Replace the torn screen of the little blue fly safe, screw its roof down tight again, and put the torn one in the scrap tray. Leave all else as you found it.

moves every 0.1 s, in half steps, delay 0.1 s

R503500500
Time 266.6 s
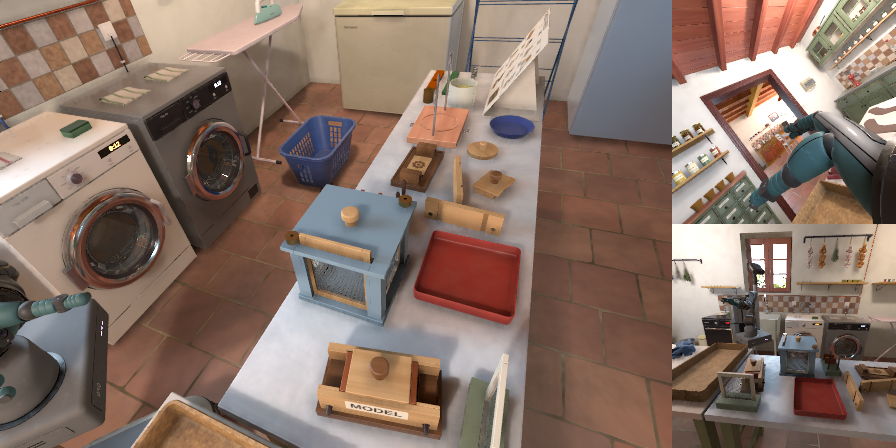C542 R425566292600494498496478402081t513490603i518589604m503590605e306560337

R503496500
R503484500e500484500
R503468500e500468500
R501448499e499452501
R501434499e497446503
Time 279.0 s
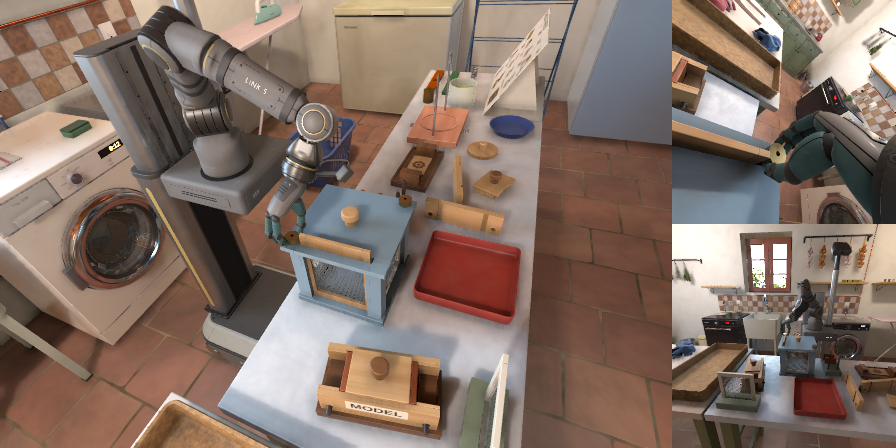C542 R465616372500600500422500437022t513521605i520557606m505554605e420540425

Rt500507498i500495499m500497498
Rt501513496i499493498m500495497
Rt501516495i499492497m500493496
hold
R500498500500494500500i499491498m500493498
R500498500500464500500t501515496
R500498500500430500500
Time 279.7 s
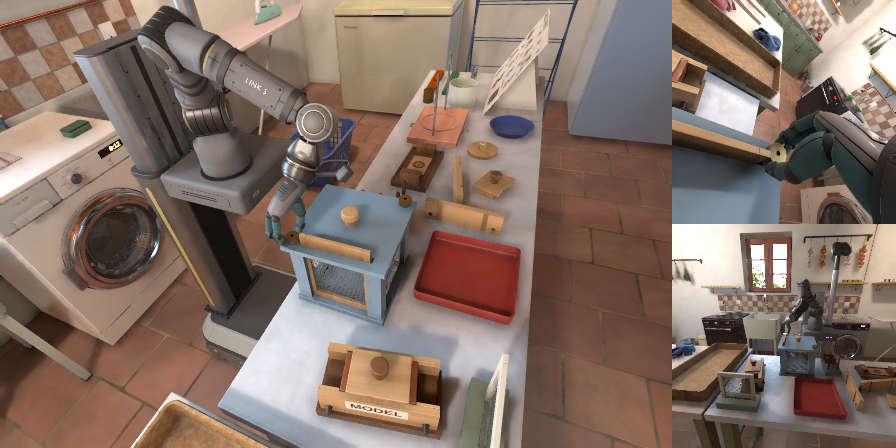C542 R466616372500600500422500437019t513522604i520556605m505552605e420540425

R500498500500402500500e451456559
R500500500500388500500
R500500500500384500500
R501500501500384500500
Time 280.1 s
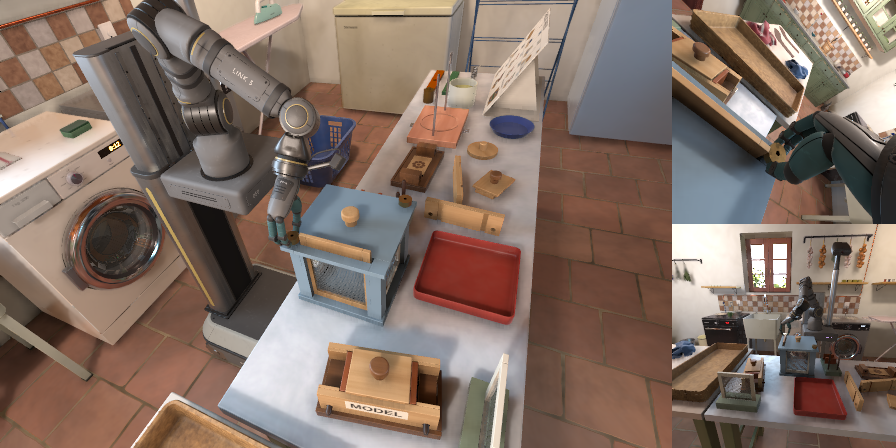C542 R465616371500600500455500410019t513523604i520555606m505552605e414534432

R501500501500384500500e459476559
R501500501500390500500
R501500501500418500500
hold
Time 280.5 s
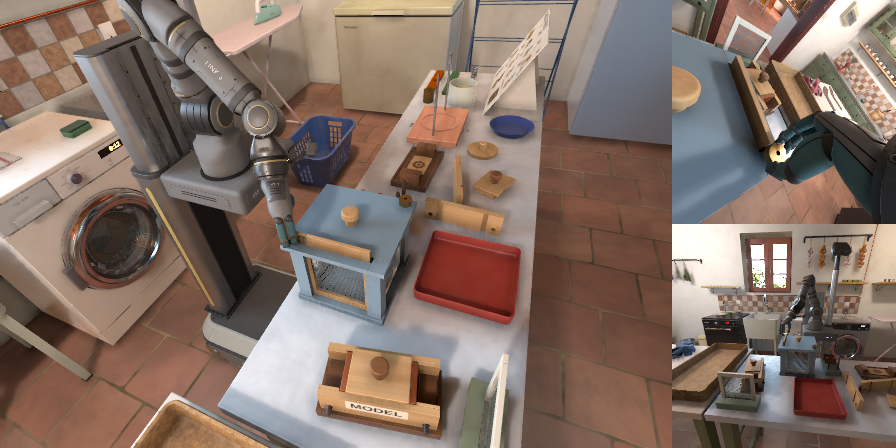C542 R465616372499600500516501401019t513523604i520556606m505552605e408529442

hold
hold
hold
hold
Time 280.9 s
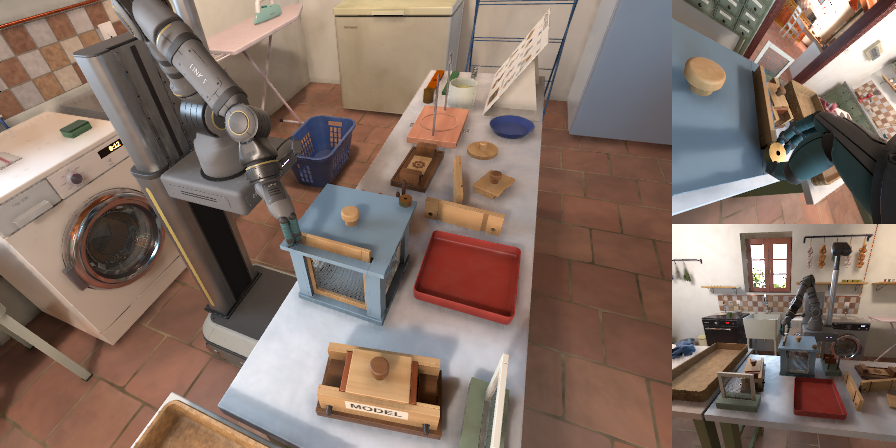C542 R465616372499600500536500407019t513523604i520556606m505552605e405529442

Rt501508499i499495499m500496499
Rt500499500i500499500m500499500
Ri500501500m500501500
R500500500500500500500t500499500i500502500m500502500
Rt500498500i500502500m500502500
Rt500497500i500503500m500503500
Rt500492499i500507499m500511499
Rt500487500i500512500m500518499
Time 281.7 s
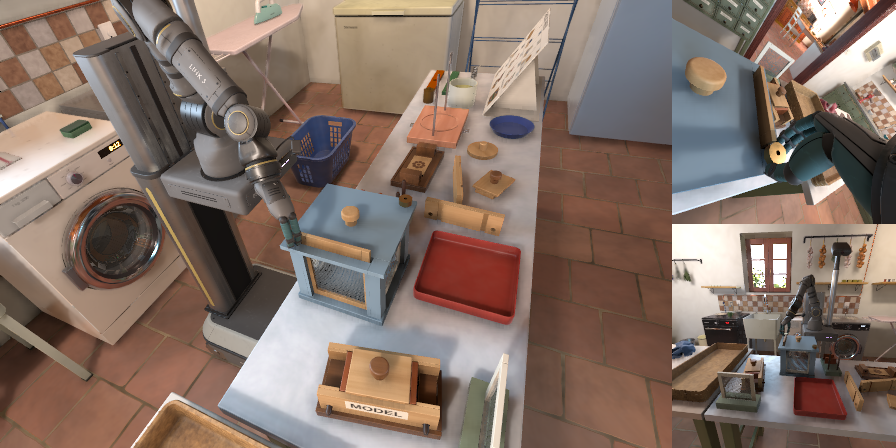C542 R465616372499600500536500407025t512520605i520559606m505555606e405529442

R501500499t500490500i500511500m500514500
Ri500507500m500507500
hold
hold
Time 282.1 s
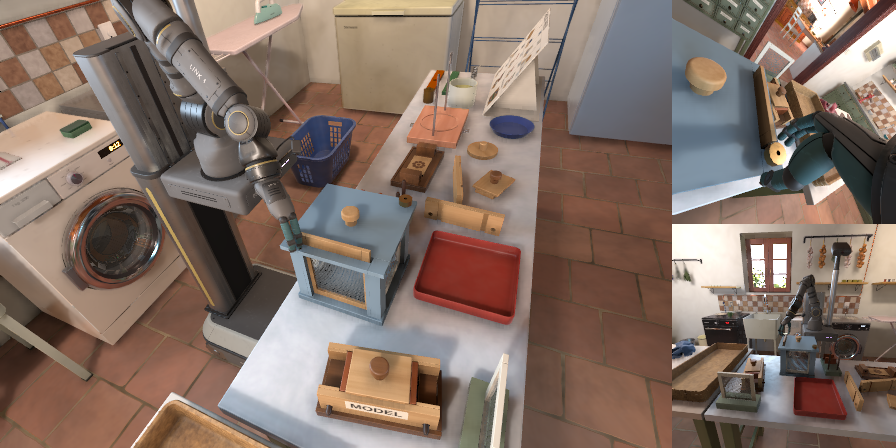C542 R465616372499600500536500407049t512509605i520570606m505571605e405529442

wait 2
R500484500504500501500
R500470503513500504500
R498462507532500513500
R497466511552500519500
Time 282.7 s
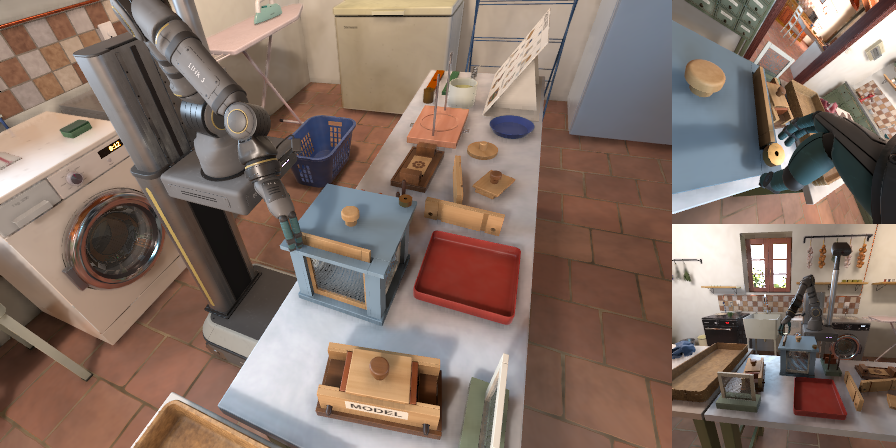C542 R465615372499600502536502407050t512508605i520571606m505571605e404529442

R496474515568500524500
R495480518572500525500
R495488518562500524500
R496496513546498519500
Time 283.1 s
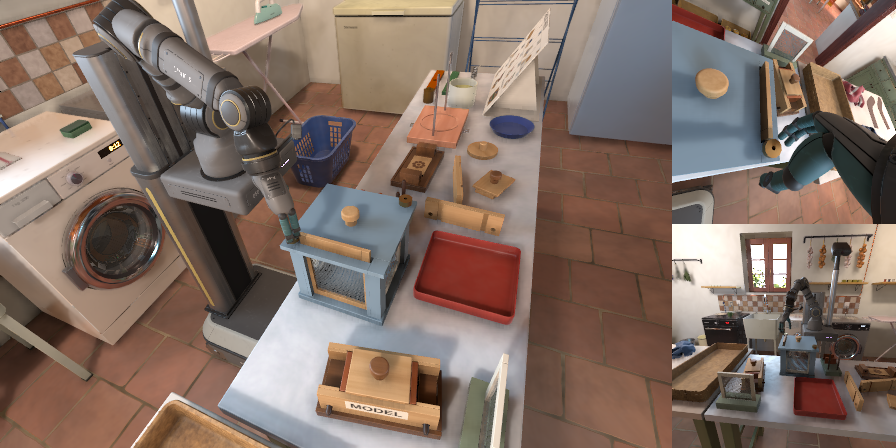C542 R464609375488594531534533412051t512508605i520571606m505571605e399536430

R497510508
R497518503514492506500e500522472
R496518499506458503500e491524473
R490516496503414503500e482534467
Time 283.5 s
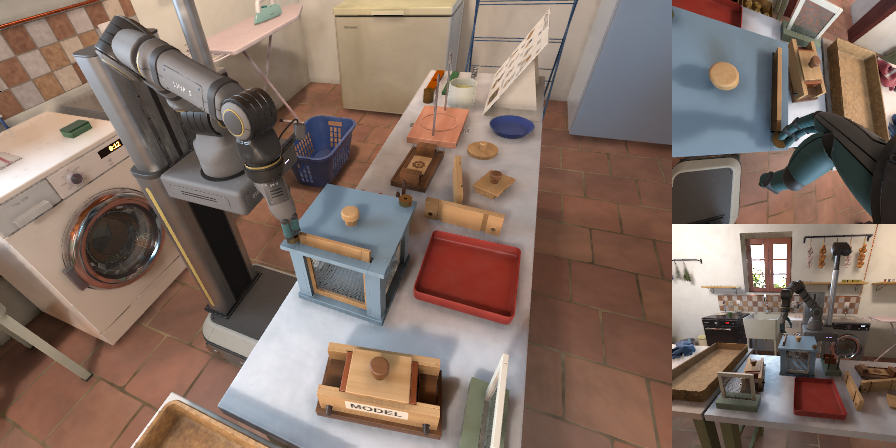C542 R464609377481585548532552421050t512508605i520570605m505571605e401541422

R486514494501380501500e478542463
R485512490501362501500e479546461
R486512488501356504500i501504500m500502500e484548460
R489512486501354504500e491550459
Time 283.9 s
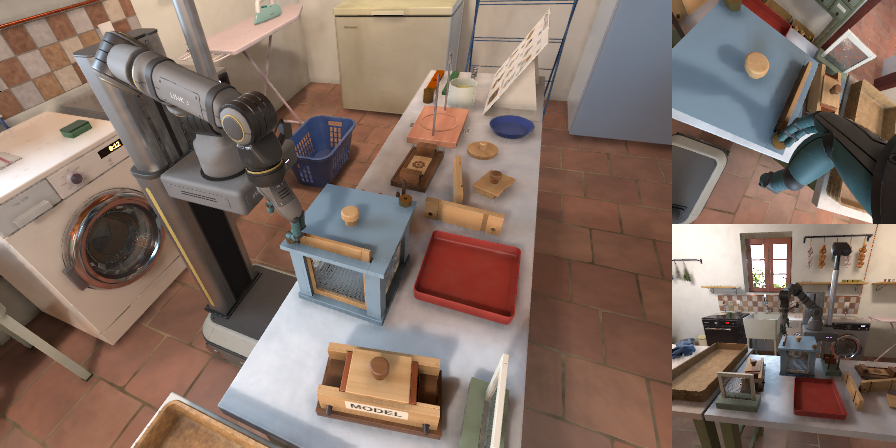C542 R462610375460586533566552446048t512508605i520568605m505569605e399546417

R490512484501352504500i501505501e496550462
R495512483501352504500i501505501m500503501e501548463
R497512483501352504500i501506501e505546468
R502512482501352504500e508542470
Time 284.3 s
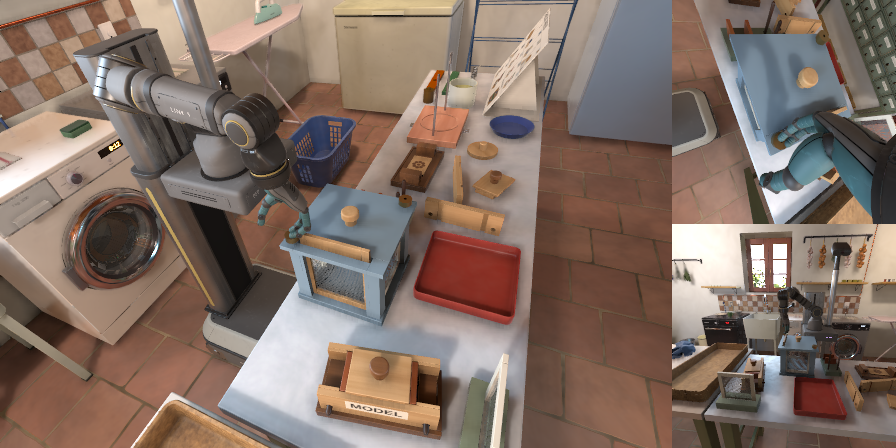C542 R461610371448585495585552508048t512508605i520568605m505569605e398553411

R506514483499352504500e512538475
R510514485499352504500i502506501m502506501e512534478
R513514487499352504500i502507501e512532480
R513512487499354504500m502505501e512528483
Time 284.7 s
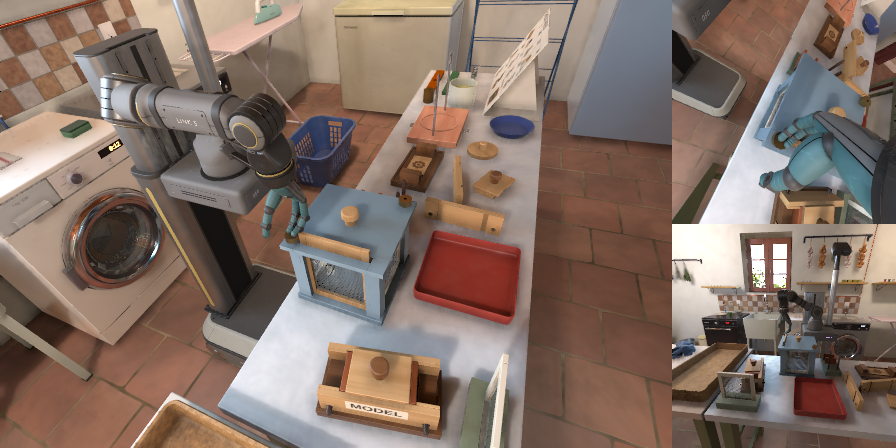C542 R463609368468586460555552566048t512508605i519568605m505569605e399559407

R514512492497354503500i502510500e506526486
R513510493497360503500i503510500m501506501e503524489
R511498495496396501500i503511499e503512494
R504486493496446501500i503512499m501507500
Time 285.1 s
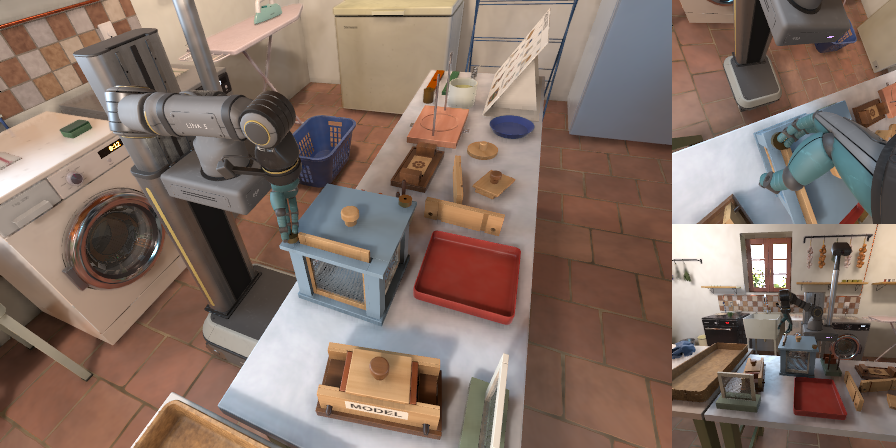C542 R466609367505586449493552585048t512508605i519567606m506569605e400563405

R496486493496524501500
R487488496496590501500i502509499
R483494500499636501500i501504500m499498500e496476513
R480498503499656501500i499495501m499496500e491474514
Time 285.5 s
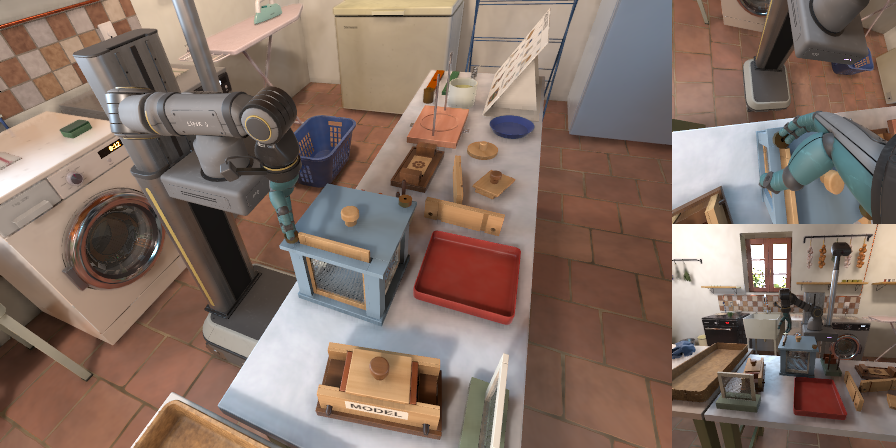C542 R466608366508585448486553584057t512508605i522578605m507576605e401563405

R480498508500662500500i498492501m499495500e488472517
R483498511499666501500e487468521
R486500517500666500500i499496500e485464525
R490500518500666500500e487460529
